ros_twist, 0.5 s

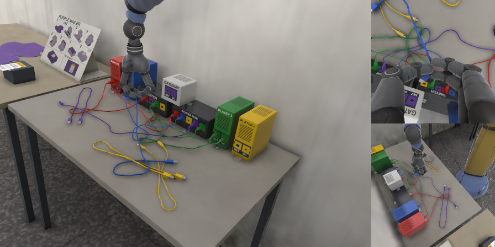R 589 -643 149, -1 -8 -100, 44 89 -7, 0, tips 0 -11 159, 15 5 160, -15 6 160. Base. Camera -518 -732 673, 86 -9 -50, -4 -99 11

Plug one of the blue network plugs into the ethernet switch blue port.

twist: {linear: {x: 0.168, y: 0.124, z: -0.092}, angular: {x: -0.08, y: 0.12, z: 0.37}}
gripper: {position: 0.000}
thumb: {thumb_x: 0.000, thumb_y: 0.000, thumb_z: 0.000}
index: {index_x: 0.000, index_y: 0.000, index_z: 0.000}
middle: {middle_x: 0.000, middle_y: 0.000, middle_z: 0.000}
cmd_vel: {linear: {x: 0.000, y: 0.000}, angular: {z: 0.000}}
